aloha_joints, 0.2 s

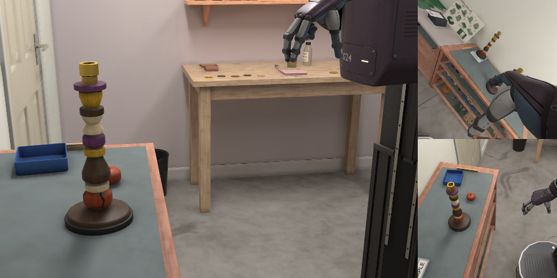R joints 147 -5 -103 121 -79 67 -58, 308 128 1217, 0 0 -100, 100 0 0, 81, tips 13 -11 103, 20 89 104, 5 90 105, -9 33 56, -18 32 50. Torso joints 770. Base. Camera 838 940 1359, -35 -89 -30, -93 37 0
[2.571, -0.094, -1.798, 2.115, -1.385, 1.174, -1.011, 1.00, 0.013, -0.011, 0.103, 0.020, 0.089, 0.104, 0.005, 0.090, 0.105, -0.009, 0.033, 0.056, -0.018, 0.032, 0.050, 0.770, 0.000, 0.000, 0.000]

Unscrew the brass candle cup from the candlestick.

[2.575, -0.094, -1.793, 2.118, -1.381, 1.175, -1.007, 1.00, 0.013, -0.010, 0.103, 0.020, 0.089, 0.104, 0.005, 0.090, 0.105, -0.009, 0.033, 0.056, -0.018, 0.032, 0.050, 0.770, 0.050, 0.000, -0.035]
